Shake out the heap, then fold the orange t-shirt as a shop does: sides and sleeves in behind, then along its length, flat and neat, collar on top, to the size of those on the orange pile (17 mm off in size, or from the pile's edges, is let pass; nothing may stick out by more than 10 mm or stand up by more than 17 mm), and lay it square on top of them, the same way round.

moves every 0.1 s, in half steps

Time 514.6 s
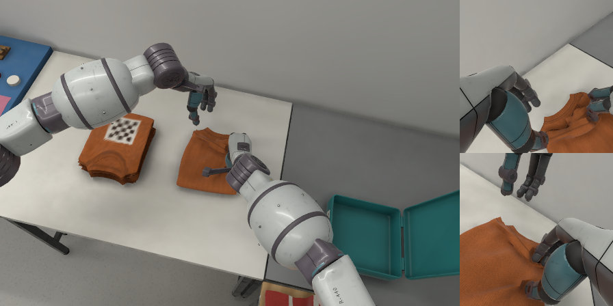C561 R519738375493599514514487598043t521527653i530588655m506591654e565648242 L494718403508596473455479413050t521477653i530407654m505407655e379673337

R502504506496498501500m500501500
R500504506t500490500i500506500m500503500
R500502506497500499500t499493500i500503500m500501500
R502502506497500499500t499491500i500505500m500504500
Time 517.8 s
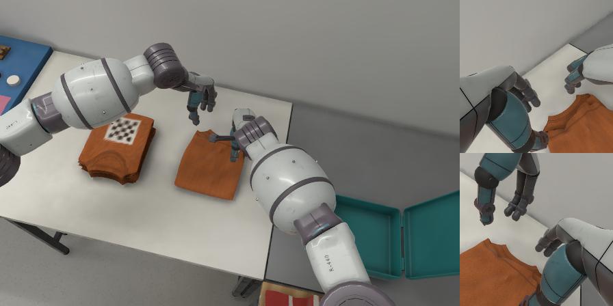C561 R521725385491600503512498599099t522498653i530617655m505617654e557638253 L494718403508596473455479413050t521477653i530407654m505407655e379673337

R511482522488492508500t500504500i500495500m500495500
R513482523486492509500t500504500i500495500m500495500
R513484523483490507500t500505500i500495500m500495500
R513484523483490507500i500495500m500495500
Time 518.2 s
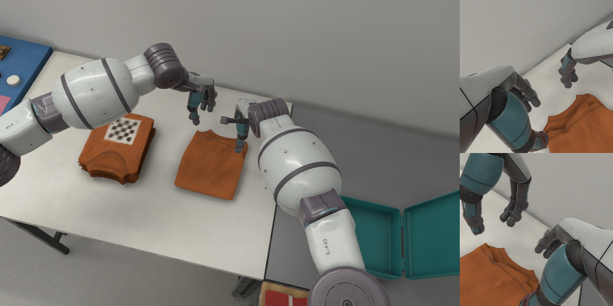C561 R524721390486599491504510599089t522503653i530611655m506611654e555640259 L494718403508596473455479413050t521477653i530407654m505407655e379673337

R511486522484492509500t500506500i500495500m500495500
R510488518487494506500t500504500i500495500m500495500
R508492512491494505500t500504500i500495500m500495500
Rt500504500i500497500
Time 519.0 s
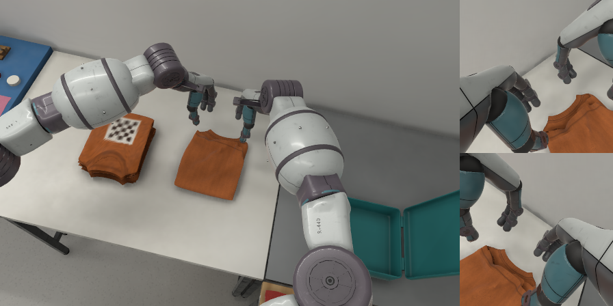C561 R525718393481596480498520598073t521511653i530603655m506603654e551643267 L494718403508596473455479413050t521477653i530407654m505407655e379673337

Rm500499500 Lm500499500
R499504498502504499500m500501500 L499504498504498499500t500503500i499497500m500497500
R496510495504508501500i500501500 L500510492505496496500t500500501i499499500m500499500
R495514491508510500500t500497500i500505500m500504500 L498514488507494496500t500503500i500496500m500497500
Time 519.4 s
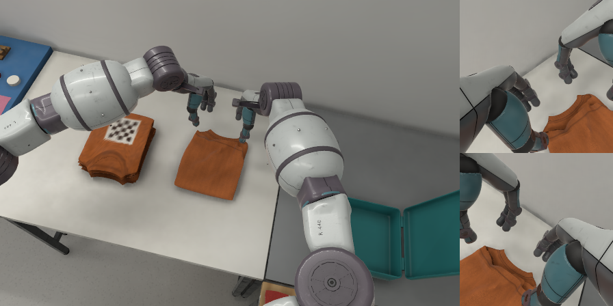C561 R525719393481596481500519598071t521512653i530602655m506603654e552643266 L494719403509596475455481413053t521479653i530406654m505405655e376674338

R493516490512512498500t500500499i500502500m500501500 L500518485509492495500t500501500i500499500m500499500
R492516488513514500500t500497500i500504500m500504500 L499520484509490495500t500504500i500496500m500496500e464504505
R491520486513516500500t500499500i500501500m500501500 L500522481509490495500t500501500i500500501m501500500e470504505
R494522487513516500500t500496500i500504500m500504500 L499524484509492495500t500504500i500497500m500497500e472506504
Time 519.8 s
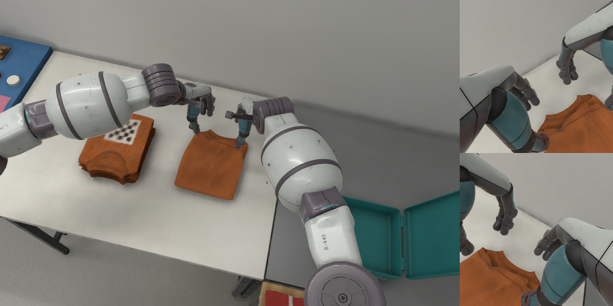C561 R524723391480598493511510599077t521509653i530606655m506606654e555641259 L494723399514597483462489408059t521481653i530402655m506402655e370675339

R495524489511514501500t500499500i500501500m500501500 L499526484507494496500t500501500i501500500m501500500
R495522491508510500500t500497500i500503500m500504500 L499524490505494496500t500504500i500496500m500496500
R494522494506506500500t500495500i500505500m500505500 L500524492503496497500t501506500i500493500m500494500
R497522499 L501522496t501509500i500490500m500490500
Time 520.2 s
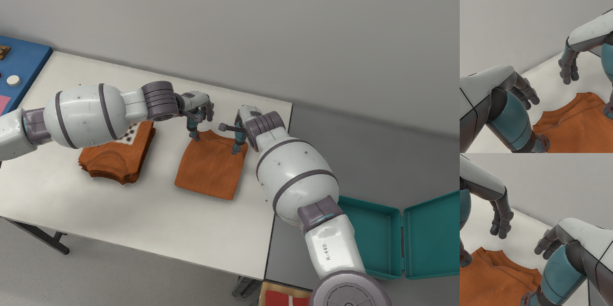C561 R522728389479598501519503598084t521506653i530610655m506610654e556640256 L494729397518598488465495406066t521485653i530399655m506399655e366677340

R500524500 L499522498502500499500t500511500i500489500m500489500
R500524500 L500524500t500508500i500493500
R500526500 L500526500
R500526500 L500526500
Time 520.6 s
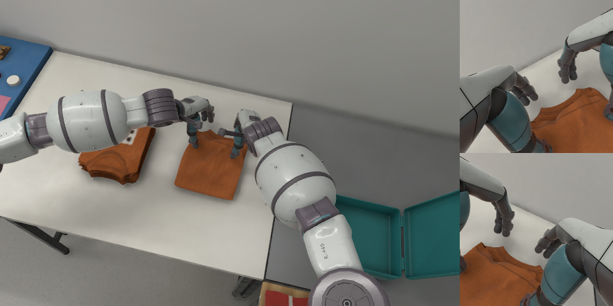C561 R522733389479598501519503598089t521504653i530613655m506613654e556642257 L494734397518598489465496406087t521495653i530389655m506388655e365681340

R500526500 L500526500
R500522500 L500524500e502506499
R500520500 L500520500
R500516500 L500514500
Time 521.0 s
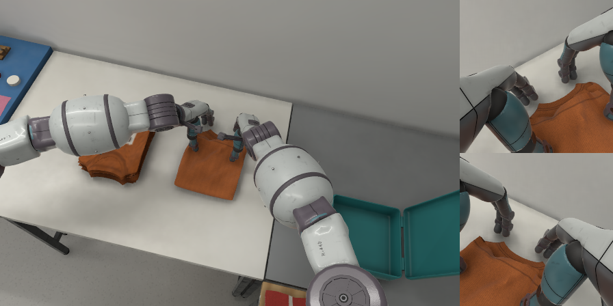C561 R522738389479598501519503598089t521503653i530613655m506613654e556643259 L494739397518598489465496406087t521496653i530389655m506388655e365683339

R499514498 L500512500
R500508500 L501508502
hold
hold
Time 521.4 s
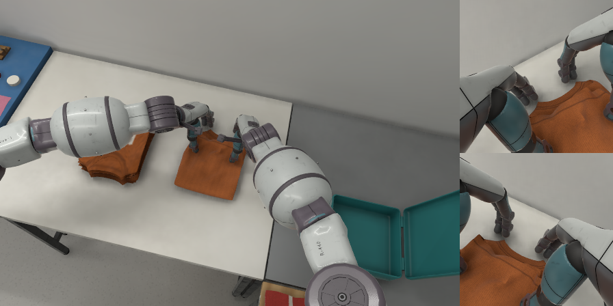C561 R522739389479598502519502598089t521503653i530613655m506612654e556643259 L494740397518598489465496406087t522496653i530389655m506388655e366684339

R501504497502502499500 L500504500502498499500
R501504497504502499500t500502500i500498500m500498500 L499504498504498499500t500498500i500501500m500502500
R501504496t500504500m500499500 L499504496504500499500t500497500m500501500
R499502496t500508500i500496500m500497500 L499504496t500492500i500504500m500502500
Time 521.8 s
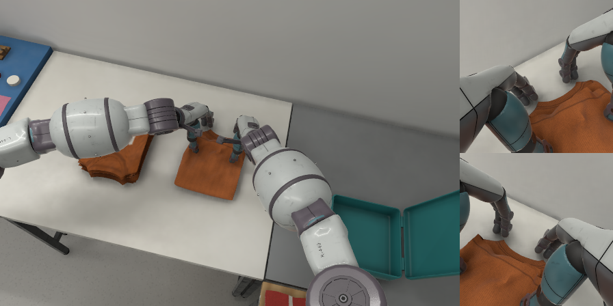C561 R522739389480598504520501598087t521504653i530611655m506611654e556643258 L494740396519598491466497406085t522495653i530389655m506389655e365684340

R499504496t501516500i500491500m500495500 L499504496t500484500i500510500m500505499
R498504494500498500500t500503500i500498500m500497500 L499504496t500498500i500502500m500503500
R498502494t500501500i500499500m500499500 L497504497500502500500t499499500i500502500m500505500
R499504496t500504500i500497500m500497500 L497504497t499498500i500502500m500501500
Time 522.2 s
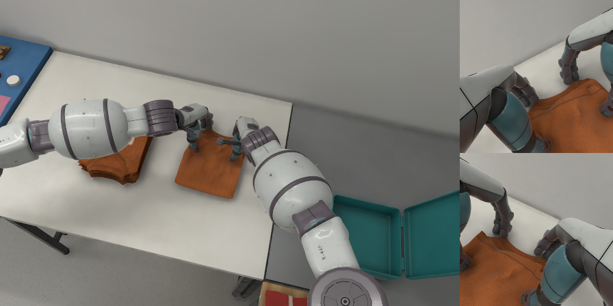C561 R522739388480598503519501598074t522513653i530606655m506608654e556643258 L493740395519598490466497406073t522487653i530395655m506393654e364684340

R499504496t500511500i500492500m500495500 L499504496t499500500i500501500
R498502494t500517499i500488500m500493500 L499504496t499497500i500504500m500503500
R500504494t501524497i500484499m500491499 L498504494i500504500m500505500
R501504496500498500500t501520497i500486498m500491499 L498504494500502500500t500496500i500505500
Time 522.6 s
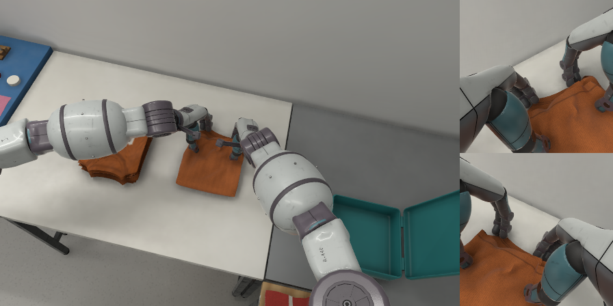C561 R522739386480598503519501598050t522527652i530594655m506601654e557642257 L493740394519598490465497406066t522484653i530398655m506397654e363684340

R499504496t500512498m500491499 L499504496i500504500m500505500
R499502496t499503500m500494500 L499504496t499497500i500505500m500505500
R499500496t499496501i500501501m500497500 L498502494500502500500t499497500m500505500
R498502494500498500500t499490502i500505501m500500501 L498502494t499497500i500505500m500505500
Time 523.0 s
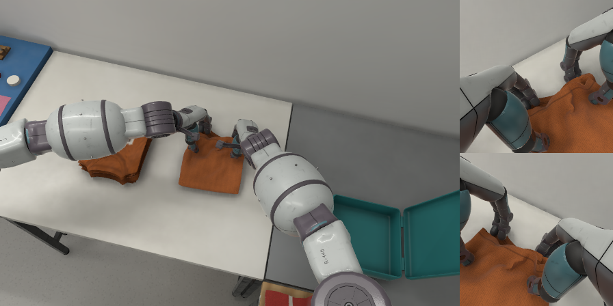C561 R521739385480598503518501598032t522537651i530586653m506592653e557642256 L493740393519598489464497407057t522480653i530404655m506403654e362684340

R498502494t499486502i500507501 L498504494t499497500m500505500
R499502496t499490502i500503501m500498501 L498504494500502500500t500496500i500504500m500501500
R501502496500498500500t499493502 Lt500486498i500510498m500504499
R500504494t499495501 L499504496500502500500t501477495i500516496m500508498
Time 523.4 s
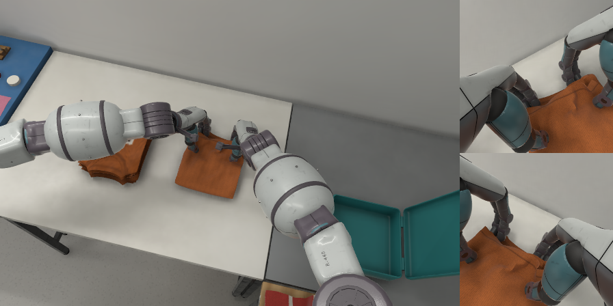C561 R521739384480598502517501599045t522526653i530591655m506591655e558643255 L492741392518598489463497407046t522474653i530410654m506406654e362684340

Lt501478495i500515497m500509498
Lt500488498i500508499
Lt499499501i500501501m500503501
Lt499504502i500499501
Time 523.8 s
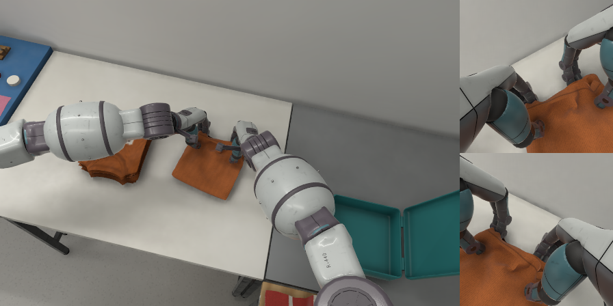C561 R521739384479598502516501599046t521524653i530591655m506590655e558643254 L492741392518598489462497407019t523457650i530422652m506415653e361685340

Lt499505502i500499501m500502501
Rt499498500
Rt499499500 Lt499504501i500499501
Lt499504501
R500504500t500501500i500499500 L501502497t499504501i500499501
R499504496500498500500t500507499i500496499m500498499 L501502496498502501500t499504501i500498500
